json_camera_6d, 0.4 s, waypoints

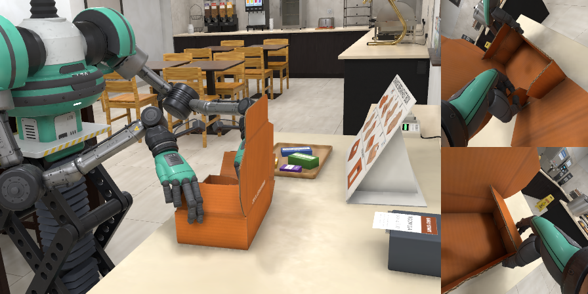R -71 142 1036, 11 97 20, 44 13 -89, 73, tips 15 2 125, 21 96 126, 4 84 125, -10 40 66, -21 39 60. L 77 112 1204, 21 97 13, 35 -20 92, 0, tips 20 -35 107, 19 -51 107, 7 -45 62, -10 -43 56, -22 -42 50. Base. Camera 495, -5 -96 -28
{"right": {"position": [-0.071, 0.142, 1.036], "rotation": [0.892, -0.180, 0.416, 0.440, 0.131, -0.888], "gripper": 0.073, "thumb": [0.015, 0.002, 0.125], "index": [0.021, 0.096, 0.126], "middle": [0.004, 0.084, 0.125], "ring": [-0.010, 0.040, 0.066], "little": [-0.021, 0.039, 0.060]}, "left": {"position": [0.077, 0.112, 1.204], "rotation": [-0.915, 0.150, 0.376, 0.345, -0.195, 0.918], "gripper": 0.000, "thumb": [0.020, -0.035, 0.107], "index": [0.019, -0.051, 0.107], "middle": [0.007, -0.045, 0.062], "ring": [-0.010, -0.043, 0.056], "little": [-0.022, -0.042, 0.050]}, "base": [0.000, 0.000, 0.000]}

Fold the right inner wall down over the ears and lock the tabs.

{"right": {"position": [-0.069, 0.136, 1.040], "rotation": [0.891, -0.182, 0.416, 0.432, 0.056, -0.900], "gripper": 0.072, "thumb": [0.018, 0.002, 0.124], "index": [0.021, 0.095, 0.126], "middle": [0.004, 0.084, 0.125], "ring": [-0.009, 0.040, 0.066], "little": [-0.021, 0.039, 0.059]}, "left": {"position": [0.076, 0.121, 1.207], "rotation": [-0.913, 0.141, 0.382, 0.352, -0.198, 0.915], "gripper": 0.000, "thumb": [0.021, -0.057, 0.093], "index": [0.023, -0.034, 0.095], "middle": [0.007, -0.045, 0.062], "ring": [-0.010, -0.042, 0.056], "little": [-0.022, -0.042, 0.051]}, "base": [0.000, 0.000, 0.001]}
